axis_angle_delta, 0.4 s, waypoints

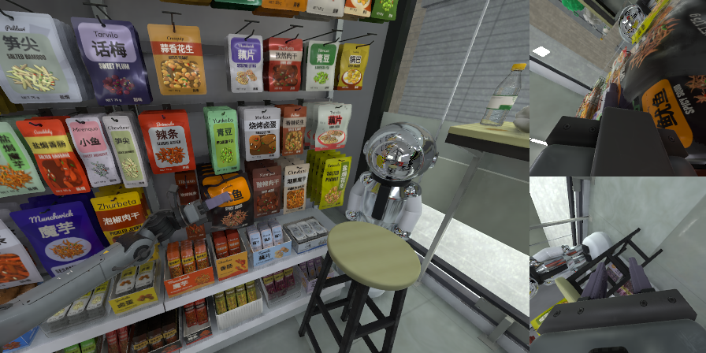R 485 -312 649, 63 -12 -77, -75 14 -64, 40. L 715 336 865, 68 -69 25, 72 55 -42, 6. Base. Head 20 26. Camera 246 31 1198, 85 31 -43, 34 -94 0

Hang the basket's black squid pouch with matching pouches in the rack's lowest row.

right position: 0.0 0.0 0.0
left position: 0.6 0.5 0.1; rotation: -0.66 -0.75 0.03 0.1; gripper: 0.6
